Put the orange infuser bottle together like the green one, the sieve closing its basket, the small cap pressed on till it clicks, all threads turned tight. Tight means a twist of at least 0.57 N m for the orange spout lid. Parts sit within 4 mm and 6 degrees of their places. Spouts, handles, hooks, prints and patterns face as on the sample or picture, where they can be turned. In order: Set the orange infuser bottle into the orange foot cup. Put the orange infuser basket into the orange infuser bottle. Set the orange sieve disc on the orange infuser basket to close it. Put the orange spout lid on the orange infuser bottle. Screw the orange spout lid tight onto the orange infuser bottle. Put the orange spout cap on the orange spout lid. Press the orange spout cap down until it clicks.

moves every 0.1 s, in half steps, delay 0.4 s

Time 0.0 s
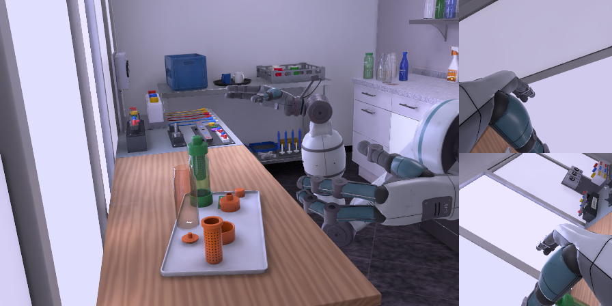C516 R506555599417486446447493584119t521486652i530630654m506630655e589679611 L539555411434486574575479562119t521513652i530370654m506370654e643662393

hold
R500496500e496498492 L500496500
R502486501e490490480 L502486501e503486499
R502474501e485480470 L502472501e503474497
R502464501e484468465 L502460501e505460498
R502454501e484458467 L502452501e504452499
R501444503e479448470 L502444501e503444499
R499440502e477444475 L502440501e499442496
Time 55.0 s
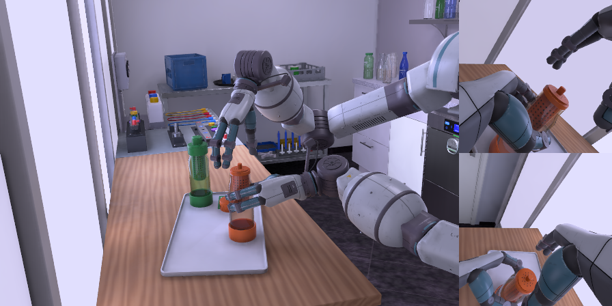C516 R500582526497600495446494416119t521487652i530628654m505629655e570594626 L501612526422535552556503583054t527480653i531407654m505405655e622613429

R465560585503484499500t500511500i500494500m500489500
R467554590503484499500t500510500i500495500m500495500
R475552591503482499500t500504500i500496500m500495500
R486556590503482499500t500503500m500496500
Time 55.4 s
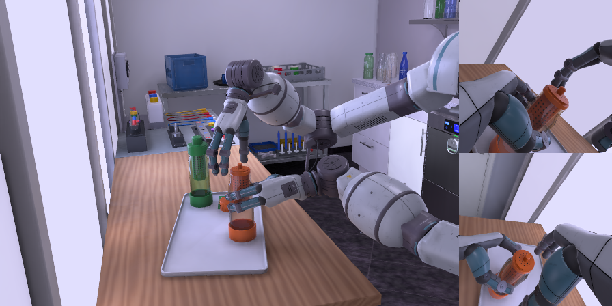C516 R494593538498600496453495412095t521499654i530613655m506615654e575595633 L501612527422535552556503583054t527480653i531407654m505405655e622613429

R499564584503484499500t500500499m500499500
R509572579504484499500t500505500i500497500m500499500
R514574570504484499500t500501500i500499500m500499500
R515564556503486499500t500502500i500498500
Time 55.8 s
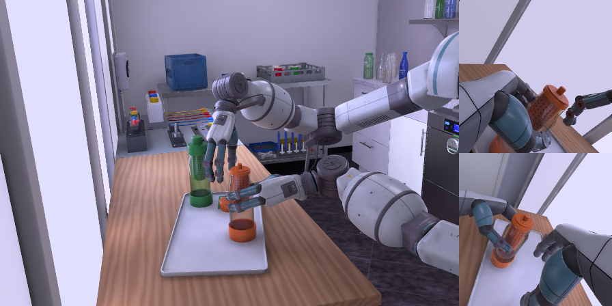C516 R489604556499600497464497407079t522507654i530607655m506607654e582594641 L501612527422535552556503583054t527480653i531407654m505405655e622613429

R512546540503490499500i500501500
R507526523
R503512510
hold
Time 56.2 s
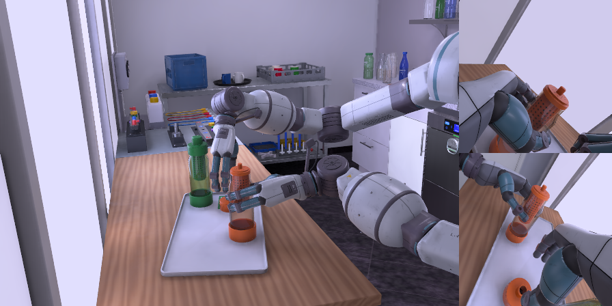C516 R491617570499600499474498404075t522510653i530605655m506606654e588595647 L501612527422535552556503583054t527480653i531407654m505405655e622613429

Rt500499500
hold
hold
R501514498t500502500i500498500m500498500
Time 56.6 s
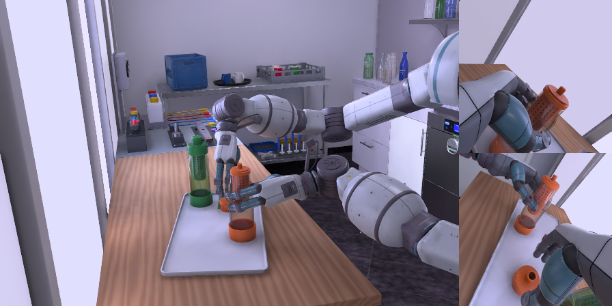C516 R492622574499600499477499403075t522511653i530606655m506606654e591596649 L501612527422535552556503583054t527480653i531407654m505405655e622613429

R501530498t500506500i500495500m500495500
R501542498i500495500
R500540500t500505500i500495500m500495500
R500538500t500504500i500495500m500495500
R500532500t500504500i500495500m500495500
R500518500t500504500i500495500m500495500
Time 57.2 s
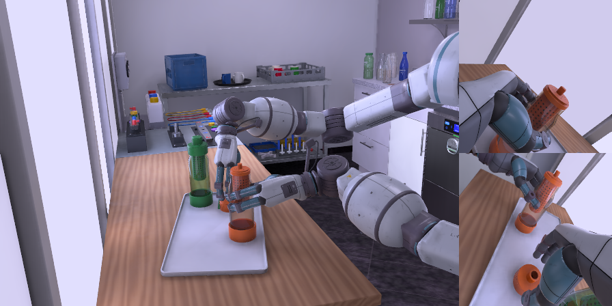C516 R492627574499600499477499403067t522514653i530602655m506602654e592598649 L501612527422535552556503583054t527480653i531407654m505405655e622613429

R500506500t499504500i500495500m500495500
Rt499500500i500499500m501500500
Rt501513499i500493499m500497499
Rt502527495i499484497m500493498
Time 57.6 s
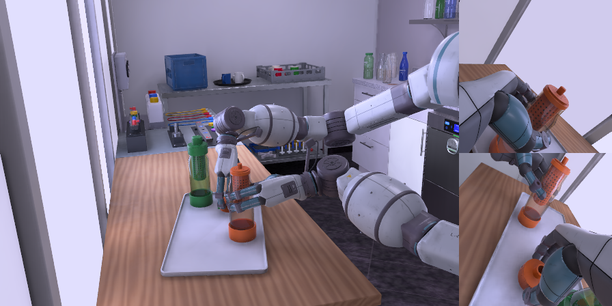C516 R492633574499600500477499403058t522518653i530597655m506597654e594600648 L501612527422535552556503583054t527480653i531407654m505405655e622613429

Rt503537491i499477495m500488497
R500498500
R501480498500498500500t503536491i500475495m501486497
R500456494500496500500
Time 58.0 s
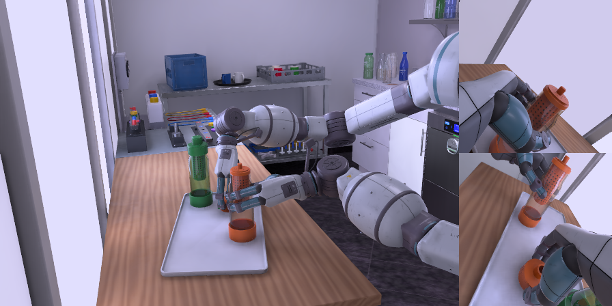C516 R492633574499600500477499403056t521519653i530595655m506596654e594600648 L501612527422535552556503583054t527480653i531407654m505405655e622613429

R498430476500488500500
R495416458500478500500
R493406445500470500500
R493406441502468501500
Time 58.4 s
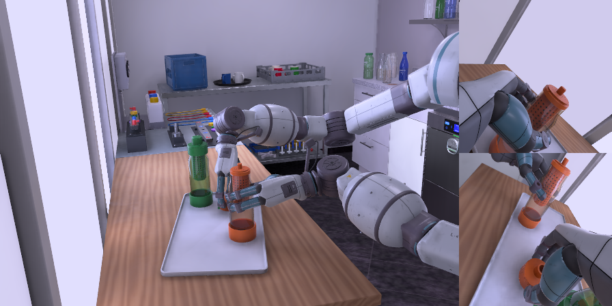C516 R492631573499600500477499403054t521521653i530595654m506595654e593599648 L501612527422535552556503583054t527480653i531407654m505405655e622613429

R493408441502466501500
R493410441500466500500
R495410441501468498500t505537491
R498410438501468498500e433458435
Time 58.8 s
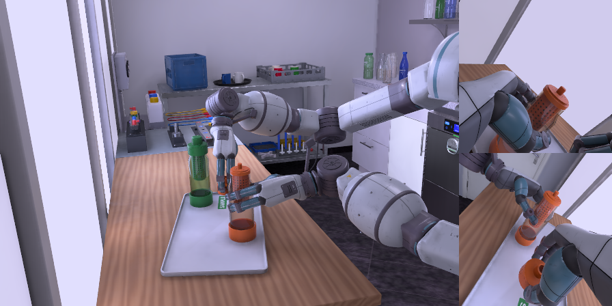C516 R491611563499600500496500400053t521521653i531594655m506595654e581594640 L501612527422535552556503583054t527480653i531407654m505405655e622613429

R504412434500466500500e440434454
R509416431500466500500e446416467
R520424429502466501500e454424467
R530436426500466500500e460438463
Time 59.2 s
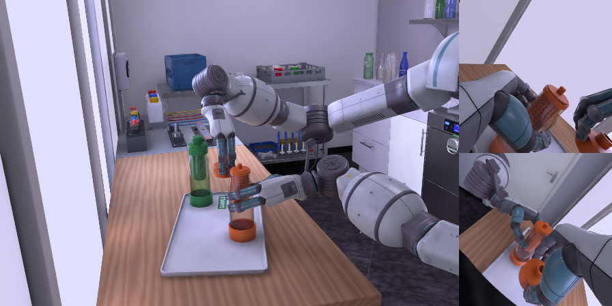C516 R491595553499600500517500401053t521521653i531594655m506595654e570590630 L501612527422535552556503583054t527480653i531407654m505405655e622613429

R539474429500466500500e473464468
R540506438500468500500e486476480
R536528457500476500500e494494492
R525528475498484499500e499506496
